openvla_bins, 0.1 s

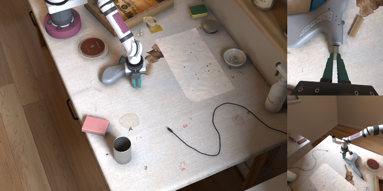R -28 -45 1821, 5 54 84, 100 -9 0, 10. Camera 1460, 0 -59 -81

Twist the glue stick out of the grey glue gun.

127 129 127 129 142 117 0
